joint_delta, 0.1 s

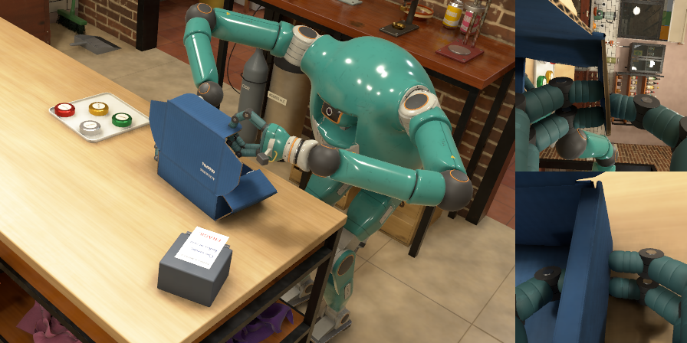R joints 122 66 -99 109 -136 46 -2, 657 -116 813, 69 22 -69, 19 -97 -12, 11, tips 0 -16 129, 12 13 131, -12 12 131. L joints 89 75 -50 104 -23 16 -68, 626 67 1027, 44 -90 0, 2 1 100, 0, tips 0 11 130, 12 -6 130, -12 -3 130. Torso joints 329. Base. Camera 1459 979 1716, -61 -58 -54, -75 64 15

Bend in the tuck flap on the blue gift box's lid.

R478502503505448492524498t500500500i500498499m500499500 L428455578487476515404500t500484488i500512494m500509494 B500500500
